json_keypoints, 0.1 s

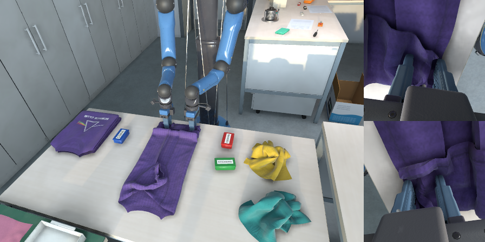R 566 -77 817, 8 0 -100, 100 0 8, 32. L 552 74 816, 8 0 -100, -100 0 -8, 31. Base. Camera 1544 420 1713, -72 -30 -63, -32 94 -8
{"right": {"points": [555.7, -76.8, 936.5, 539.8, -77.2, 814.8, 591.3, -77.1, 819.0]}, "left": {"points": [542.1, 73.8, 935.4, 526.4, 74.2, 813.7, 577.7, 74.4, 817.9]}, "base": [0.0, 0.0, 0.000]}

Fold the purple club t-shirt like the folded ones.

{"right": {"points": [557.0, -76.8, 932.3, 542.1, -77.2, 810.9, 589.5, -77.1, 814.3]}, "left": {"points": [543.5, 73.8, 930.2, 528.7, 74.2, 808.8, 576.0, 74.4, 812.3]}, "base": [0.1, 0.0, 0.000]}
